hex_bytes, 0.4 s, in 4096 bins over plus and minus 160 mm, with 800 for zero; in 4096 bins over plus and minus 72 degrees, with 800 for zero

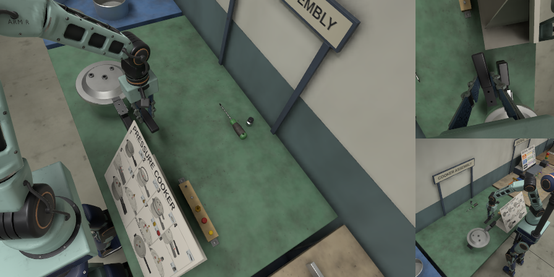R -136 738 507, 1 100 1, -82 1 -57, 29. Base. Camera 1767, 9 86 50, 99 -10 0

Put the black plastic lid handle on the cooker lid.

7ABA528247F480683BFFF800800800
